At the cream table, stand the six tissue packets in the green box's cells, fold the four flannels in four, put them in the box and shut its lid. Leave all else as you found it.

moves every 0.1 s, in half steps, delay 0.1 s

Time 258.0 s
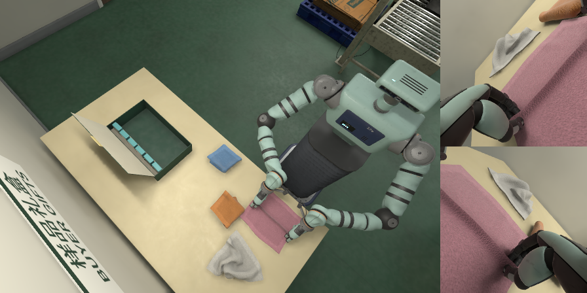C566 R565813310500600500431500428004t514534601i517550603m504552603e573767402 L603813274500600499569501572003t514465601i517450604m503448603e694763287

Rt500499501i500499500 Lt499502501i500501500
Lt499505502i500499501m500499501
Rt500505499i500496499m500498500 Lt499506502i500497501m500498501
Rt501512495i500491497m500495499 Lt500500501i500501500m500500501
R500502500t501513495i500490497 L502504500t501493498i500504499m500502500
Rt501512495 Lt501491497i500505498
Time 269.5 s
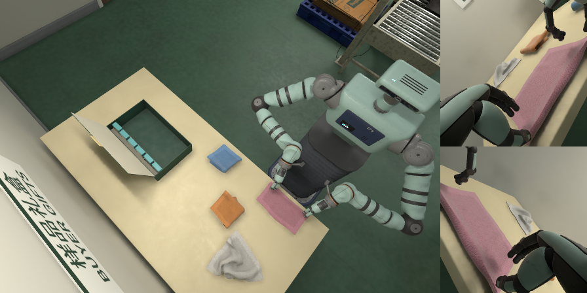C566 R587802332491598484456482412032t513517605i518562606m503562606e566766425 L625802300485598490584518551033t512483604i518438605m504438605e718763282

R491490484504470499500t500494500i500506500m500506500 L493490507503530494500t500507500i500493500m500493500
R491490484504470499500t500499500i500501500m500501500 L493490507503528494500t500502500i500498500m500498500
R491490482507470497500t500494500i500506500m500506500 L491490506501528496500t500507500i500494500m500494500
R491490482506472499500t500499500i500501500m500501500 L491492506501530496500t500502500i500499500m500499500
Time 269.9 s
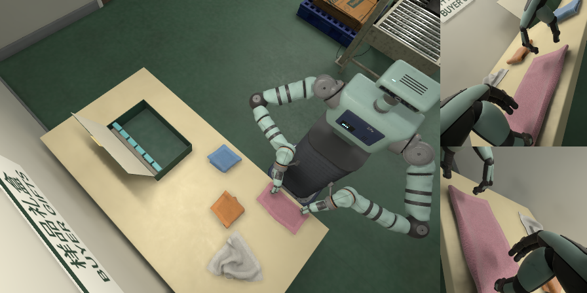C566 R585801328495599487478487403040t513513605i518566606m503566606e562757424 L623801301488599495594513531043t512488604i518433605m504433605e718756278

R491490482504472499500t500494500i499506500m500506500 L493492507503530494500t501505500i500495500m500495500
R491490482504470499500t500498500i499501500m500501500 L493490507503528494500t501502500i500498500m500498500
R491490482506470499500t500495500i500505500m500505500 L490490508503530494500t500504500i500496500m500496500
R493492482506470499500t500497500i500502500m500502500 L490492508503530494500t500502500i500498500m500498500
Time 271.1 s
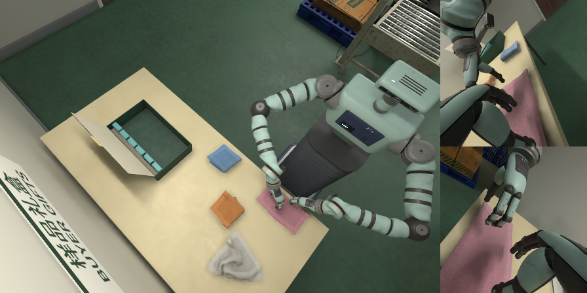C566 R585800311501600497543497410055t512506605i518573606m503573606e561746405 L614800307497600501593504464055t513495605i518427605m504427605e705741275

R516502470504470503500 L481502515498530498500
R516502470502470500500 L481502515500528498500
R515502472502472500500 L483502515500528498500
R515504474502474502500 L483504515498528498500
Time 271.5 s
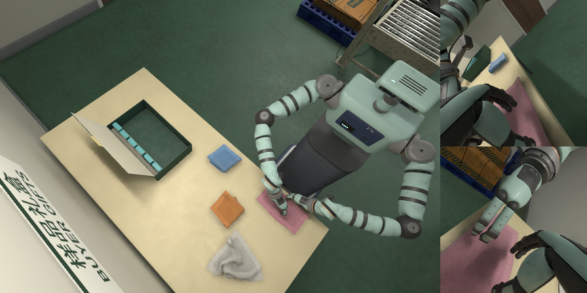C566 R589801304501600499563499422055t512506605i518573606m503573606e566748394 L609801310499600502583502444055t513495605i518427605m504427605e698742277

R516512479502482502500 L485512513498520498500
R515518487500488502500 L490518512498512500500
R512514492 L494516509498508500500
R509510496500496500500 L497512506
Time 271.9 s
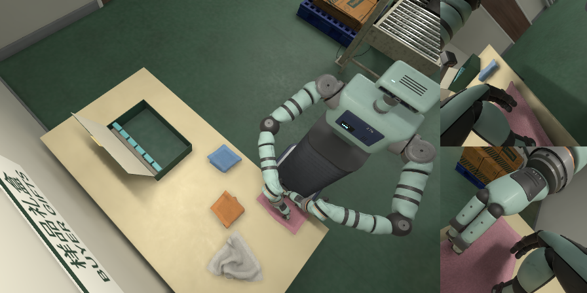C566 R591805299500600500573500431055t512506605i518573606m503573606e572750386 L606805313500600501574500433055t513495605i518427605m504427605e692745280

R504506499 L499506504500502500500
hold
hold
hold
R502500502 L502500502
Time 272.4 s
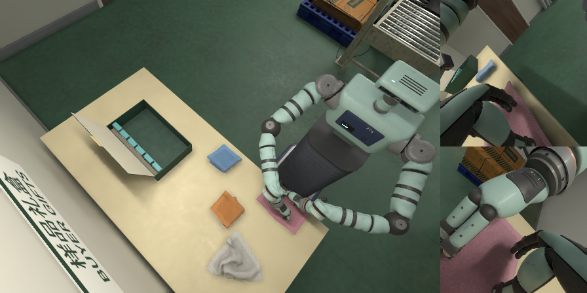C566 R592806299500600500574500432055t512506605i518573606m503573606e573751384 L606806313501600501573500432055t513495605i518427605m504427605e691747281

R502504502 L500504502
R502508502 L500508502
R502512502 L501512504
R502510502 L501510504
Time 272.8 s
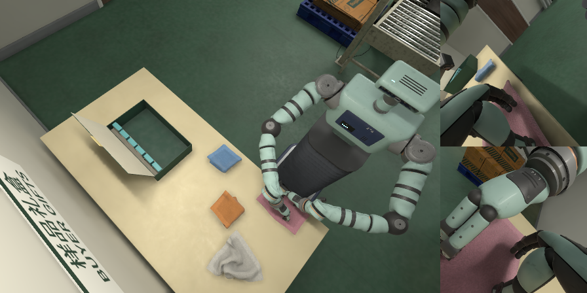C566 R592809299500600500574500432055t512506605i518573606m503573606e574753384 L606808314501600501573500432055t513495605i518427605m504427605e690748281

R502506502 L502506502
L502502502
hold
hold
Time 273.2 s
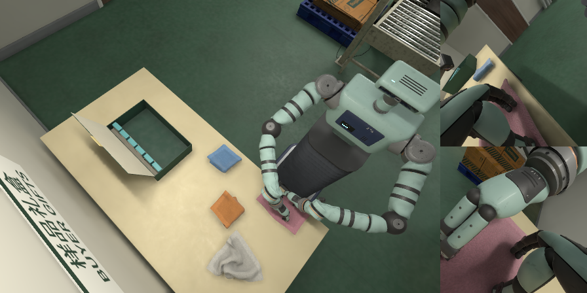C566 R592810299500600500573500432055t512506605i518573606m503573606e575753384 L606810314501600501573500432056t513495605i518427605m504427605e690749281

hold
R502498502 L502500502
R502500502 L502502502
R502500502 L502502502
R502500502 L500502500
R502500502
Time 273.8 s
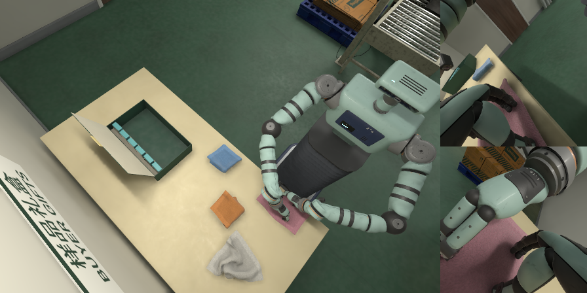C566 R592810299500600500573500432055t512506605i518573606m503573606e575753384 L606810314501600501573500432056t513495604i518427605m504427605e690750282

R502500502t500501500i500499500m500498500 L502500502t500498500i500502500m500502500
R502500502t501503500 Lt500494500i500504500
Rt501513499i500492500m500495499 L502500502t501488500i500507500m500504500
R502500502t502523497i500486499m500492499 L502502502t501485499i500509500m500505499
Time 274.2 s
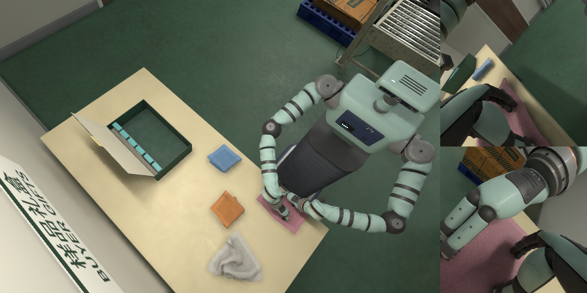C566 R592811299500600500573500432053t513507605i518573606m503572606e575754384 L606811314501600501573500432051t512492604i518429605m504428605e690750282

Rt501522496i500485498m500491498 Lt501490499m500505499
R500500502t500513497m500491499 L502502500m500505499
R500500500t500503500i500494499m500492500 Li500504499m500504500
R502500500t499498501i500498500 Lt500500501i500503500
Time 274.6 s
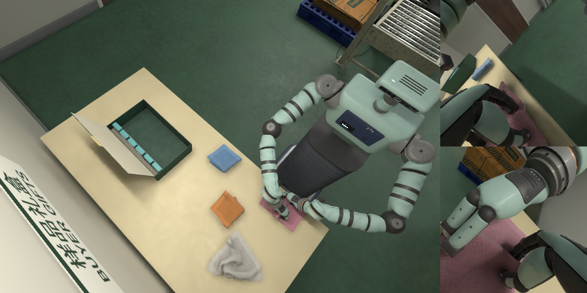C566 R592811299500600500574500432020t514528602i518559604m503563604e575754384 L606812314500600501573500432034t513481604i518435605m504433604e690750282

R502500502t499496501 Lt500501501i500501500m500502501
R500502502t499497501m500498500 L502502502i500501500
Rt500497501 Lm500502501
Rt500497501i500501500
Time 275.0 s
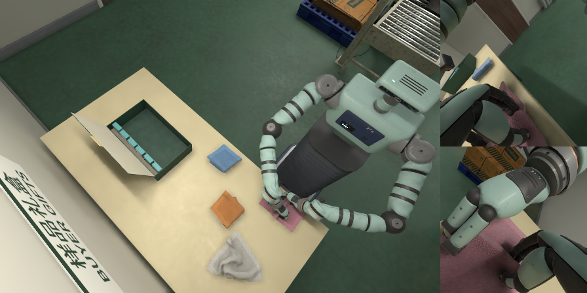C566 R592812299500600500573500432020t513525603i518557604m503558605e575754384 L606812314500600501573500432032t512481604i518438605m504436605e690750282

Ri500501501
Rt500495501i500503501m500502501 Lt501503500i500499500m500499500
Rt499490501i500508501m500508501 Lt500507500i500495500m500496500
Rt499487501i500511501m500511501 Lt500509500i500493500m500494500
Rt500488500i500511500m500511500 Lt501509500m500494500
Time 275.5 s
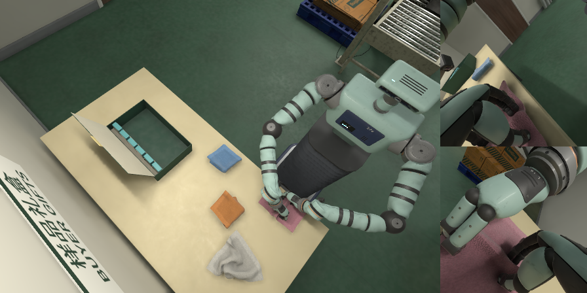C566 R592812299500600500573500432029t513519604i518561605m503561605e575754384 L606812314500600501573500432035t512484604i518436605m504436605e690751282

Rt500489500i500509500m500508500 Lt501507500i500495500m500495500
Rt500492500i500507500m500506500 Lt501506500i500496500m500496500
Rt500494500i500505500m500504500 Li500496501
Rt500501500i500499500m500499500 Lt501500501i500501501m500501501
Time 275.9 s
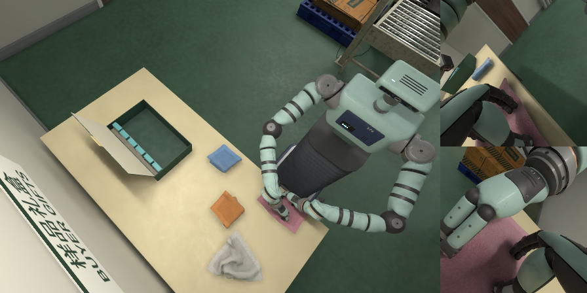C566 R592812299500600500573500432050t513508604i518570605m503571605e575754384 L606812314500600501573500432048t512491604i518431605m504431605e690751282

Rt500508500i500496500 Lt501494500i500504500
Rt501517498i500490499m500495499 Lt501487499i500508499m500504500
Rt501525495i499485498m500492498 Lt502480497i500512498m500506499
Rt502527493i499482497m500490498 Lt502477495i500515498m500508499
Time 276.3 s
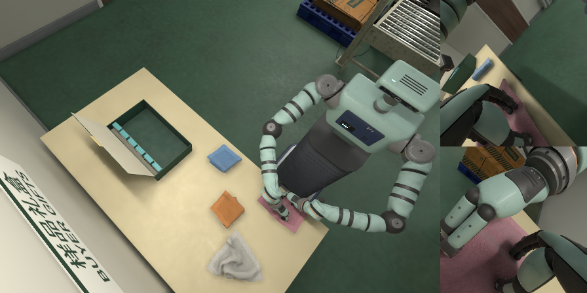C566 R592812299500600500573500432037t513517604i518566605m503568605e575754384 L606812314500600501573500432038t512485604i518435605m504433605e690750282

Rt501516496i499488498m500492499 L502502500t502484496m500507499
Rt500505499i500494499m500495500 Lt501494499i500506499
Rt499498502i500497500m500498501 L502502502t500500501i500503500m500502500
R502502502t499496502i500498500 Lt500502502i500501501m500501501
Rt499495502i500499500m500500501 Lt500503501
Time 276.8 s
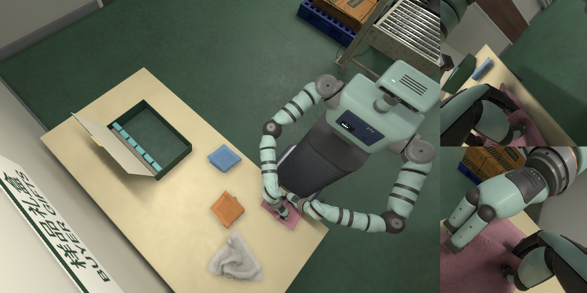C566 R592812299500600500573500432013t514532601i517556604m503559604e576754384 L605812314500600501573500432016t513471602i518444604m504441604e690751282

Rt499496502i500500501m500500501 Lt500503501
Rt499495502i500501501 Lt500504501i500499500
Rt499493502i500503501m500501501 Lt500506501i500497500m500499501
Rt500491502i501504501 Lt500507501i500495500
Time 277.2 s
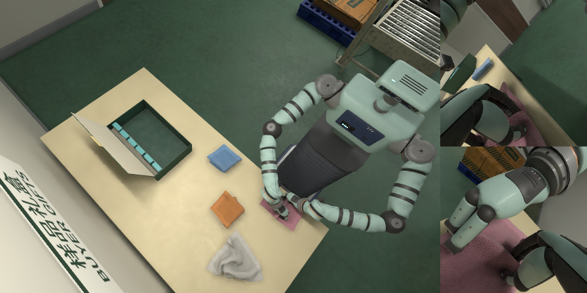C566 R592812299500600500573500432017t513527603i517556605m503559605e576754384 L605812314500600501573500432018t512474603i518445605m504441604e690751282

Rt500492501i501504501 Lt500507501i500495501
Rt500492500i501504500m500502500 Lt500507501i500495501m500498501
Rt500493500i500504500 L502502500t501506501
R500502502i500504500 Lt501506501i500496501
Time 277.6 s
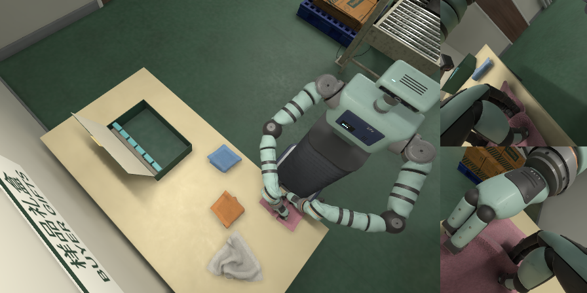C566 R592812299500600500573500432025t513521604i518558605m504559605e576754384 L605812314500600501573500432026t512479604i518442605m504441605e690751282

Rt500500501i500500501m500498501 L502502500t501500501i500500501m500501501
Rt500507499i500497500m500498500 Lt500494500i500503500m500501500
Rt501516496i500491498m500495498 L502502500t501487497i500507498m500504499
Rt502524493i499486496m500492497 L502502500t501483495i500510497m500506498
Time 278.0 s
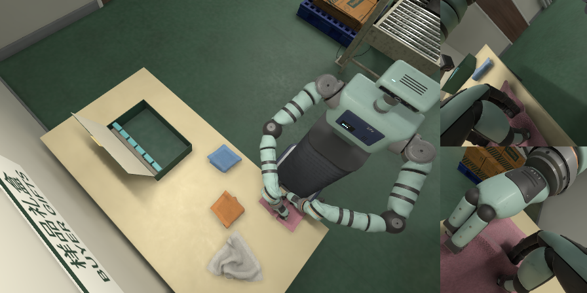C566 R592812299500600500573500432025t513521604i518558605m504559605e576754384 L605812314500600501573500432026t513480605i517442605m504441605e690751282

Rt502521493i499487496 Lt501486496i500509498
Ri499489497m500494499 Lt501488496i500508498m500505499
Rt500511497i500491498
R499502504t500507498i500493498m500497500 Lt502491498
Rt500505499i500494499 Lt502494499i500506499m500502500
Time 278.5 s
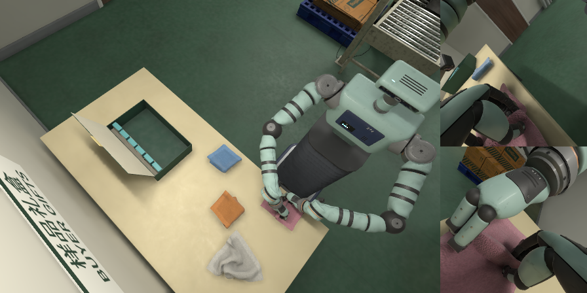C566 R592812299500600500573500432007t514533602i517552604m503553604e576754384 L605812314500600501573500432011t512470602i518447604m503446604e690751282

R500504502t499502500i500496499m500498500 L502502502t501496499i500504499
Rt499499501i500497500 L502504502t501498500i500503500
Rt499498501i500499500m500499500 Lt501500500i500502500m500501500
R500502502t499499500 L502502500t501498500
Rt499500500i500498500m500499500 Lt502495499i499504499m500502500
R500504502t499503499i500497499 Lt502492498i499506499m500503500
Rt500510497i500493498m500496499 Lt503484494i499511496m500505498
Rt501518493i500488496m500494498 L502504500t503480492i499513495m500507498
R500502502 Lt503482493
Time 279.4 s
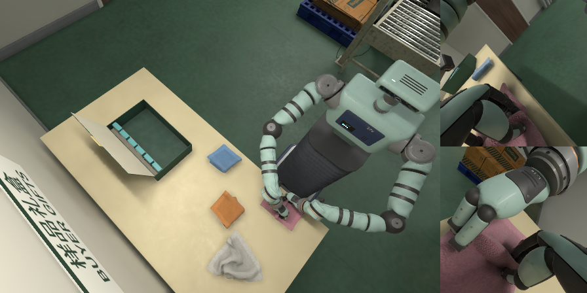C566 R592812299500600500573500432009t514530603i517552604m503553604e576755384 L605812314500600501573500432010t512470603i517448605m503447604e690751282

Rt501519492i500486495m501493498 Lt504481492i500514495
Rt502520491i499485494m501493497 Lt504478490i500516494m501507497
Rt502521490i499484494m500492497 Lm501508497
R499504504m500492497 L504502501t504477489
Li499516493
R500502502t502521490 Lm500508497
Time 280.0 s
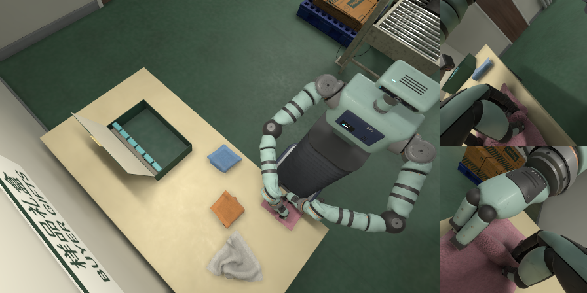C566 R592812299500600500573500432005t514533603i518550605m504551604e576755384 L605812314500600501573500432006t511468603i517450605m504449604e690751282

Rt502522490m500492497 L502504500
R500504502i499483494
Ri499483493 Li500517493
Rm501491496 L502504500
Rt502523489i500483493
Li496515494
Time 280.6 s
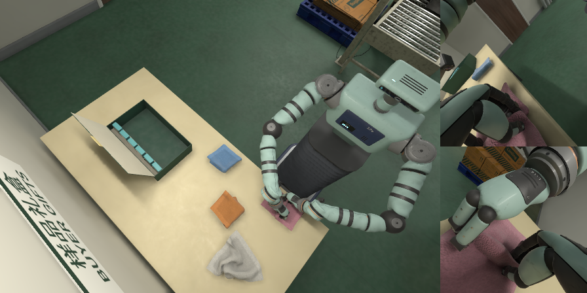C566 R592812299500600500574500432005t514533603i517550605m503550605e576755384 L605812314500600501573500432006t511469603i521451604m504449604e690751282

Lt504476489m500509497
hold
Li498515493
Li499516493
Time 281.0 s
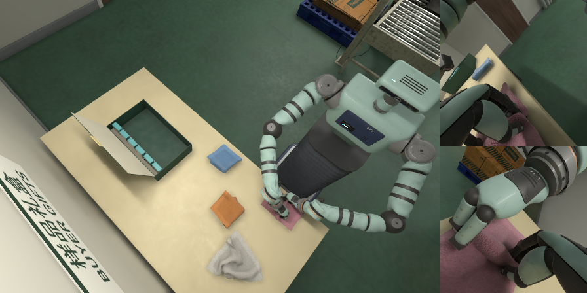C566 R592812298500600500573500432005t515532603i519550605m504550605e576755384 L605812314500600501573500432006t509469603i517452605m504449604e690751282

R499502504 L502502500
R499496504 L502496500
R500490502 L502490498
R502480502 L502480500
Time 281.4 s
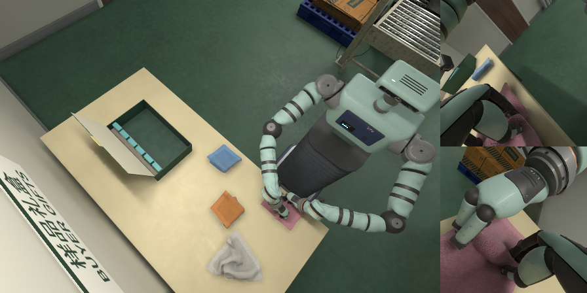C566 R592811299500600500573500432005t515533603i519550605m504550605e575754384 L606812314500600501573500432005t507469603i514452604m504450605e690751282

R504472503 L504472501m500509496
R504470503 L504470501498500502500
R502468500 L504468499
R505464497 L505464497
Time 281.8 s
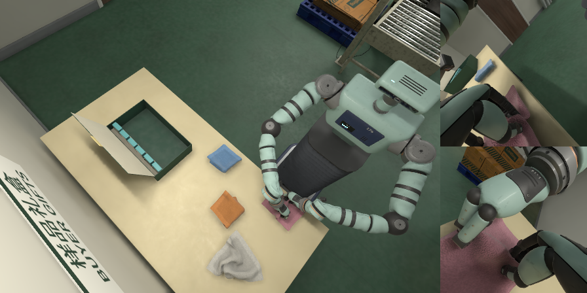C566 R592807299500600500573500432005t515532603i520550605m504550605e574752385 L606807313500600500573500432005t507469603i514452604m504450605e691748281

R505460495 L505460495
R505458493 L506460491
R505456493 L508458491
R507456493 L508456491
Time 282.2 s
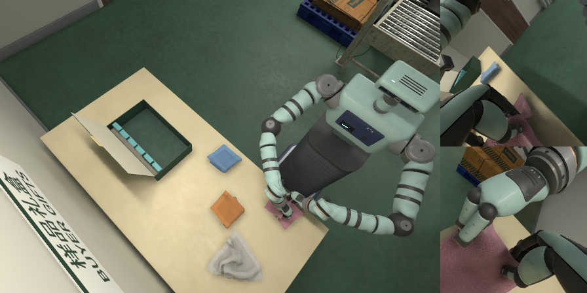C566 R593799297500600500573500432005t515532603i520550605m504550605e573748383 L607799312500600500573500432005t507469603i514452604m504450605e692743279

R507458493 L505458493
R505460493 L505460493
R505462495 L505462493
R505464497 L505466495
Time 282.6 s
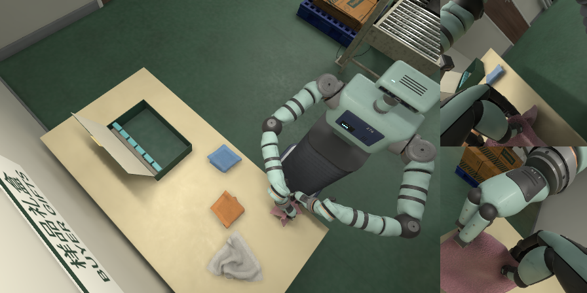C566 R594789295500600500573500432005t515532603i520550605m504550605e572742381 L608789309500600500573500432005t507469603i514452604m504450605e694737277

R505468497 L505468497
R504476499 L504474499
R504482499 L502484498
R502490500 L502492500
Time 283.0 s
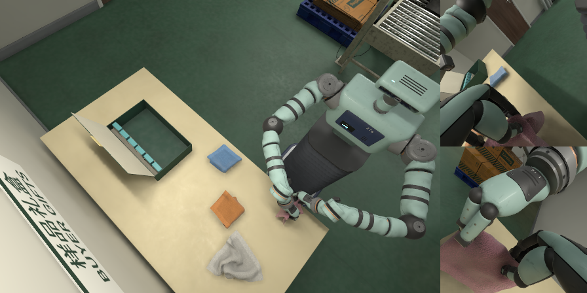C566 R595784294500600500573500432005t515532603i520550605m504550605e572740380 L609784308500600500573500432005t507469603i514452604m504450605e695734276

hold
hold
hold
hold
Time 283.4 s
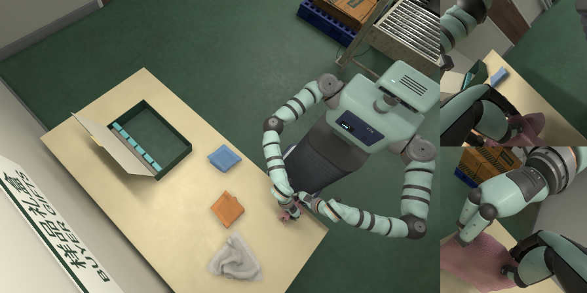C566 R595783294500600500573500432005t515532603i520550605m504550605e573739380 L609783308500600500573500432005t507469603i514452604m504450605e695734276

hold
hold
hold
hold
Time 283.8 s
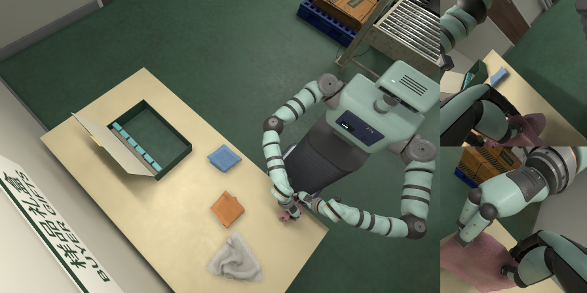C566 R595783294500600500573500432005t515532603i520550605m504550605e573739380 L609783308500600500573500432005t507469603i514452604m504450605e695734276

hold
hold
hold
hold
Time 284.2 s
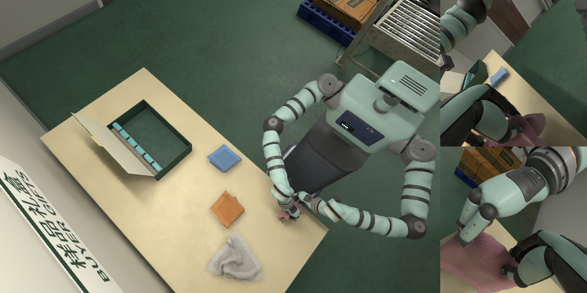C566 R595783294500600500573500432005t515532603i520550605m504550605e573739380 L609783308500600500573500432005t507469603i514452604m504450605e695734276

hold
hold
hold
hold
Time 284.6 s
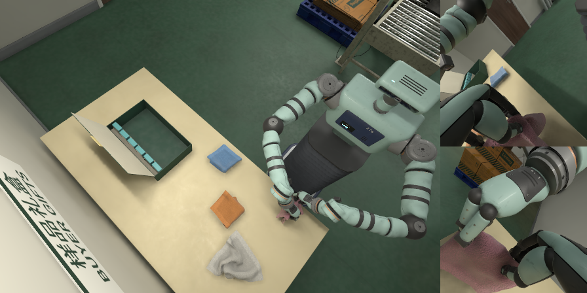C566 R595783294500600500573500432005t515532603i520550605m504550605e573739380 L609783308500600500573500432005t507469603i514452604m504450605e695734276

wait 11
R499502506498500500500 L499502504498500498500
R495508507496500497500 L495508507497500495500
R492514511493500495500 L492516511493500493500
R490518512491500492500 L490520512491500492500
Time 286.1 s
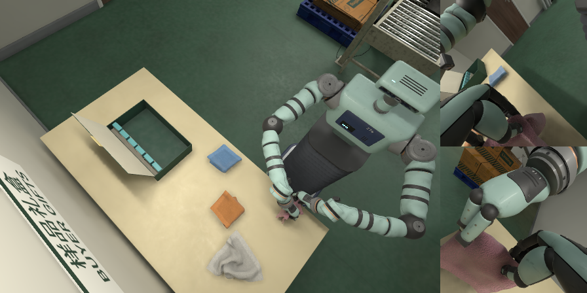C566 R594785294501600498573498432005t515533603i520550605m504550605e571742383 L608785309502600498573497432005t507469603i514452604m504450605e692734277

R487516516494500491500e494518519 L487516516493500493500
R484514517493500493500 L484510517493500495500t508475489
R484508519493500495500 L484508519493500495500
R484504521495500495500 L484506519493500495500
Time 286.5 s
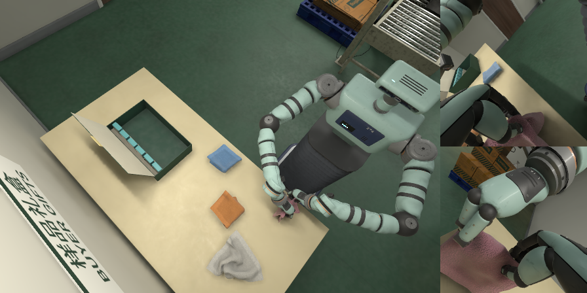C566 R591788297507600493573490432005t515533603i520550605m504550605e570745386 L605788311507600493573490432005t507469603i514452604m504450605e688733279

R482502521495500493500i497482492 L482502519495500495500
R482504519495500493500t501523489m500491496 L480504519495500495500m500509496
R480504519495500495500 L482504521495500495500
R482504519495500495500 L482502521495500495500
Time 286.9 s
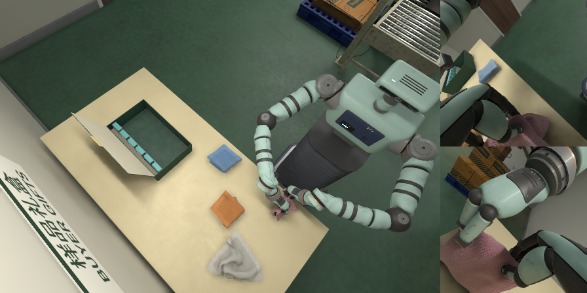C566 R587790301511599489572484433004t515533603i520550605m504550605e568748392 L601790315512599489572484433005t507469603i514453604m504450604e681733282

R484504521495500495500 L482502519495498495500t509474488
R482502521497498495500 L482504519495498495500
R482502519497498495500 L482504519494500497500e470494521
R484504519496500497500 L484504519
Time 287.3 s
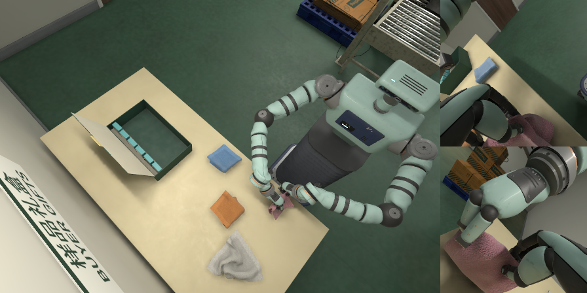C566 R583791305515598486572479434004t515533603i520550605m504550605e566751397 L597792319516598486572479434005t507469603i514453604m503450604e674732287

R482504519496500497500 L484502519498500498500
R483502517 L482502519496500497500
R484504519498500498500 L482504519496500497500
R484502519496500497500 L484504517496500497500
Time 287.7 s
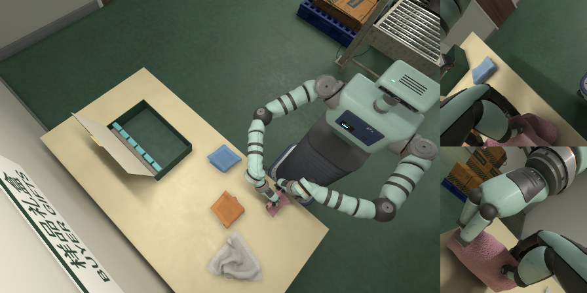C566 R578793309517597483571476434004t515533603i520550605m504550605e565753401 L592793323518597483571475434005t507470603i514453604m503450604e668731291

R482502519496500497500 L484502517
R482504519498500498500 L484502519498500500500
R484504517 L484504519498500500500
R484506517 L484506517
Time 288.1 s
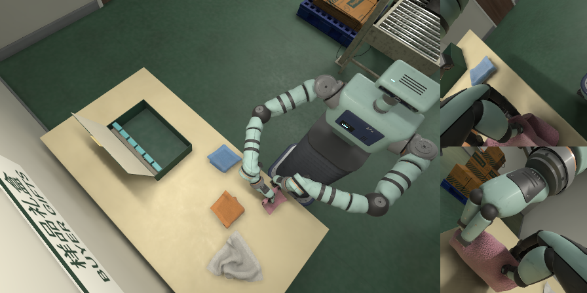C566 R574794313519596481571473435004t515533603i520551605m504550605e564755405 L588794327520596482570473434005t507470603i514453604m503450604e663732296

R484506517 L484506517
R484504517500500500500 L484506517
R484506517 L484506517
R484506517 L485506515
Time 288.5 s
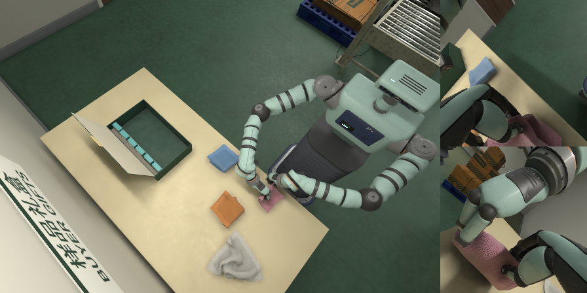C566 R570796316520596481571473435004t515533603i520551605m504550605e564755407 L584796331520596481570473434005t507470603i514453604m503450604e659734301

R487508516 L485508515
R487510516 L487510516
R487510516502500502500 L487512514
R487512516 L487512514502500502500
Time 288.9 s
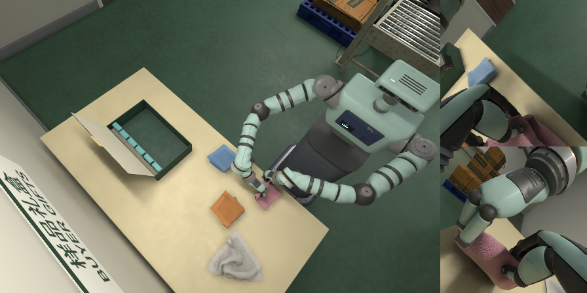C566 R566799320520596481571473435004t515533603i520551605m504550605e564756410 L580799335520596481570473434005t507470603i514453604m503450604e655736307

R487512514e500498500 L489512516
R489512514502500502500 L489512514
R489512514 L490512512502500502500
R490514512 L491514513
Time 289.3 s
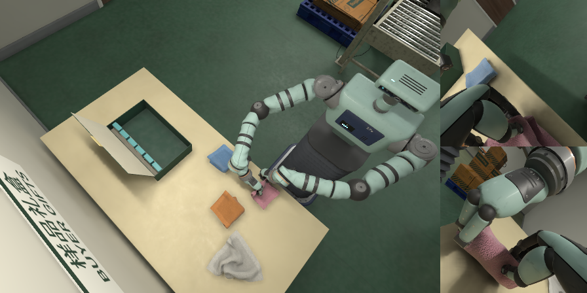C566 R563802323518597482571474434004t515533603i520551605m504550605e563756411 L577803338519596482571474434005t507470603i514453604m503450604e653739312

R492514511502500502500 L491514513502500502500
R492514511 L492514511
R492512509502500502500 L494512509501500504500
R495510507504500503500 L497510507e493502517
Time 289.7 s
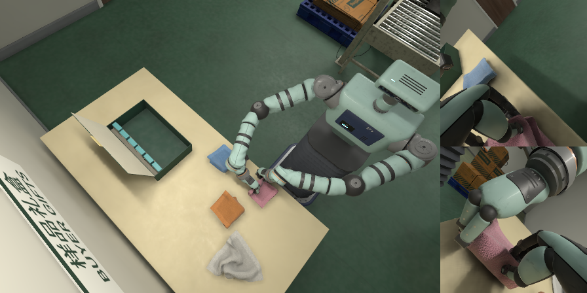C566 R560807326517597483571476434004t515533603i520550605m504550605e564758412 L574807341518597484571476434005t507470603i514453604m503450604e651742318

R499508506 L499508506e493498517
R499504504 L499504504502498502500e491500513
hold
R502498502
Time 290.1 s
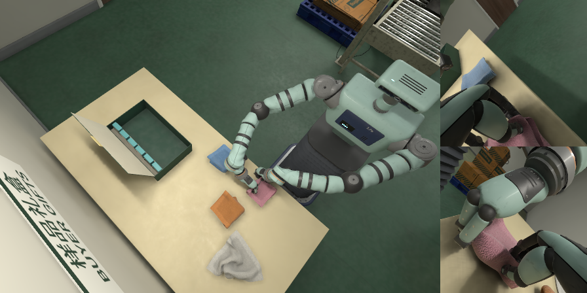C566 R559809327516597485571478434004t515533603i520550605m504550605e564758411 L573809342517597485571477434005t507469603i514453604m503450604e650742320

L504498501
hold
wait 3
R504496499 L506496499
L508496500
